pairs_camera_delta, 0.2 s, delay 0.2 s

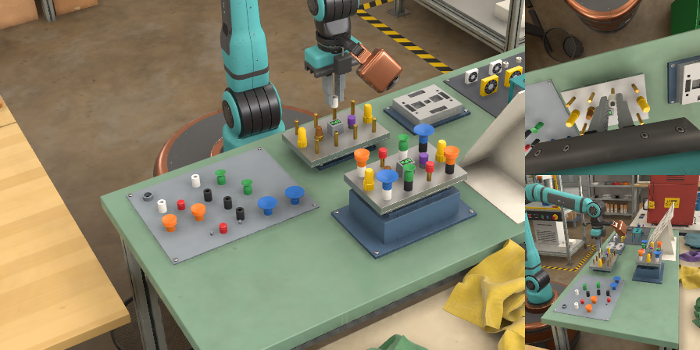R 149 -163 1823, 6 80 60, 88 -33 35, 15. Camera 1068, -6 -80 -60

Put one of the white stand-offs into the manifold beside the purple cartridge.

position x=+1 y=+23 z=+17 grip=-6
